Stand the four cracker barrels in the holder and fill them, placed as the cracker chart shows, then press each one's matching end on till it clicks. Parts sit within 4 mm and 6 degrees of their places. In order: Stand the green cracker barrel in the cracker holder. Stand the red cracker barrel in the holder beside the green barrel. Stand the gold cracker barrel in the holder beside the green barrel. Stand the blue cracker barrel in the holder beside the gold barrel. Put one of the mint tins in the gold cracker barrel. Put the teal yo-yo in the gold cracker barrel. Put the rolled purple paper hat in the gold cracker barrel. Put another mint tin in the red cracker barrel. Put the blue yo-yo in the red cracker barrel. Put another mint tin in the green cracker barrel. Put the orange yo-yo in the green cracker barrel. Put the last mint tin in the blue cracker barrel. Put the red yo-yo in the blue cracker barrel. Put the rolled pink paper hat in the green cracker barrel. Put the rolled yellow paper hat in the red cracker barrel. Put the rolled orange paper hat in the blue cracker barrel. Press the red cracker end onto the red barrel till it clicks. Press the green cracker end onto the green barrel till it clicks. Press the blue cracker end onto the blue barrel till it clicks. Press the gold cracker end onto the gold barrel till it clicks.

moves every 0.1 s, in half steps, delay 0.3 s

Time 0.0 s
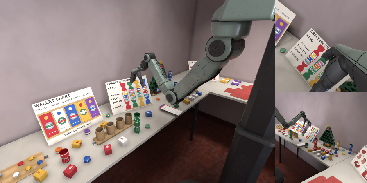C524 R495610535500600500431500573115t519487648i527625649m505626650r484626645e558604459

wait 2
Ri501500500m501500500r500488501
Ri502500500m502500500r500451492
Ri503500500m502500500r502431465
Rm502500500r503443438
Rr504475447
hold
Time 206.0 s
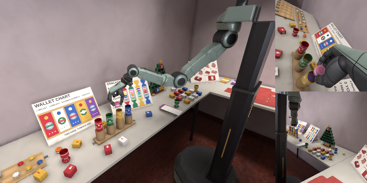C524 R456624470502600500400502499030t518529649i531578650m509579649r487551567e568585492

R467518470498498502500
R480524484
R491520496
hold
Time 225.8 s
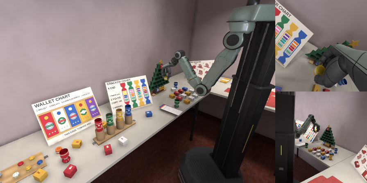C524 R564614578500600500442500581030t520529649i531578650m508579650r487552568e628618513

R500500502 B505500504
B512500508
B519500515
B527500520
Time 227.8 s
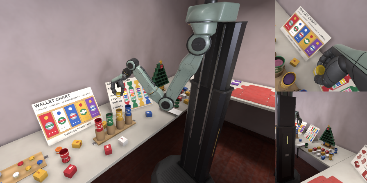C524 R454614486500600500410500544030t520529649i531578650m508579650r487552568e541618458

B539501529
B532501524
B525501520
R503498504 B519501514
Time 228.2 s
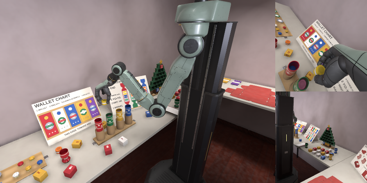C524 R436614459500600500406500534030t520529649i531578650m508579650r487552568e526618440

B511500507
hold
hold
hold
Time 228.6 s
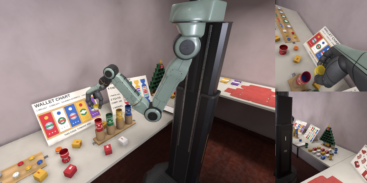C524 R429614447500600500405500530030t520529649i531578650m508579650r487552568e520618432

hold
hold
hold
R500500502
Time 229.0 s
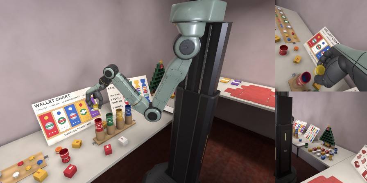C524 R430614447500600499405500530030t520529649i531578650m508579650r487552568e520618433

hold
hold
hold
R504516487
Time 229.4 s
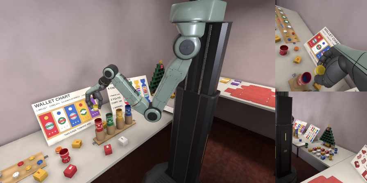C524 R430614447500600499405500530030t520529649i531578650m508579650r487552568e520618433

R508534478500498500500
R507552482
R504562489
R503556495
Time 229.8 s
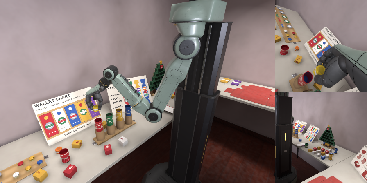C524 R430618445500600499404500529030t520529649i531578650m508579650r487552568e523619431

R502542500
R500522500
hold
hold
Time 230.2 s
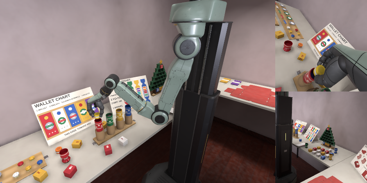C524 R431629443500600500404500529030t520529649i531578650m508579650r487552568e531621430

hold
R500506500502498500500
R500512500t500510498i499496499
R500518500
R500518500500500502500
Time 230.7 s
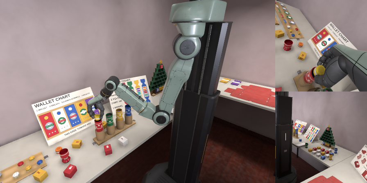C524 R431630443500600500404500529030t520529649i531578650m508579650r487552568e532621430

R500512500
hold
hold
Rt500505499i500498500m500497499
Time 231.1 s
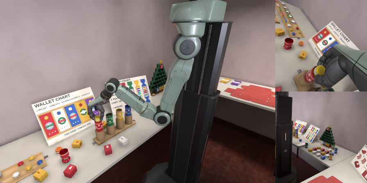C524 R431634443500600501404500528030t519529649i530578650m508579650r487552568e534622429

Rt500499500i500499500m500499500
Ri500501500m500501500
hold
Rt500500499i500502500m500502500
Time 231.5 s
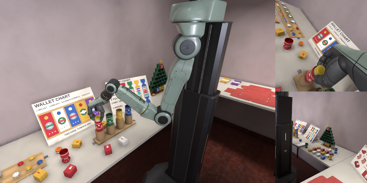C524 R431634443499600501404499528032t519528649i531578650m508579650r487552568e534622429

Rt500499500i500502500m500502500
Rt500495500i500505500m500506500r500500501
Rt500493500i500509500m500512500r500498505
Rt500495500i500508500m500513500r500497508
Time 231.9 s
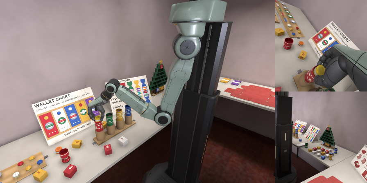C524 R431634443500600501404499528035t519527648i531581650m508581650r487552568e534622429

Rt500499500i500505500m500506500r500497508
Ri500502500m500499500r500499506
hold
Rr500500502
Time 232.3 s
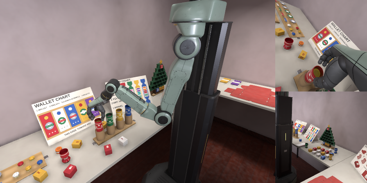C524 R431634443500600501404499528052t519521649i531590650m508594650r487549576e534622429

hold
R498488500
R493470497
R476462491500498500500
R449466482500496498500
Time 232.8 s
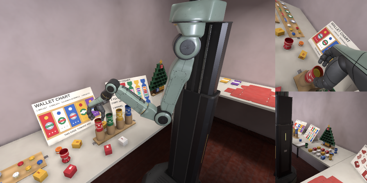C524 R431634443500600500404500528050t519522649i531590650m508591650r487548579e533622429

R425474472500494498500
R412486467500492500500
R407496463500492500500
R409502461500492500500
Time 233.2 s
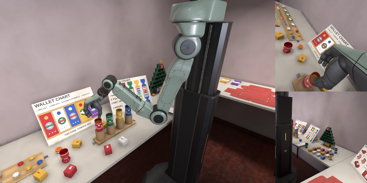C524 R423626441500600500403500526050t519522649i531590650m508591650r487548579e520618430

R408510459498492502500
R410518459499494504500
R412528458500494502500
R416540460500492502500
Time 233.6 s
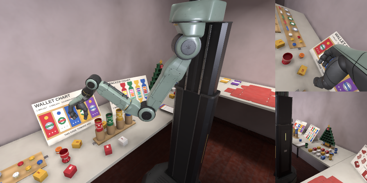C524 R402626433502600500402502520050t519522649i531590650m508591650r487548579e504611428

R425554462499494504500
R434566466499496504500
R447576472499496504500
R461584477501496504500
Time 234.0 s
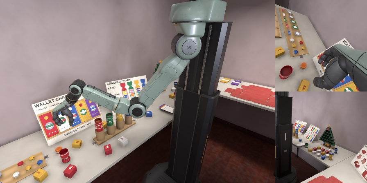C524 R383633424502600500401502515050t519522649i531590650m508591650r487548579e493603425

R473586485
R484578491499498504500
R493568495
R498554500
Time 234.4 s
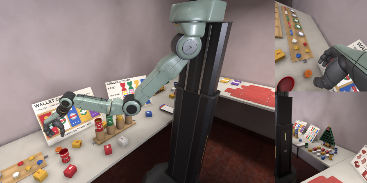C524 R372650418502600500401502512050t519522649i531590650m508591650r487548579e487598423

R500534502500500502500
hold
R500502500
hold
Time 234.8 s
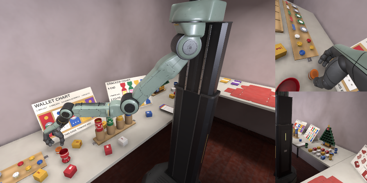C524 R370664417501600500401501511050t519522649i531590650m508591650r487548579e486597423

hold
R500514500
R500528500
R500536500
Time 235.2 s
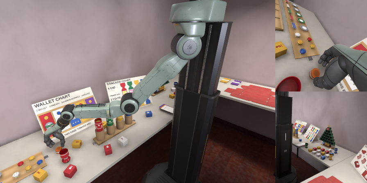C524 R370664417500600500401500511050t519522649i531590650m508591650r487548579e486597423

R500536500
R502530500
R502522500
R500512500
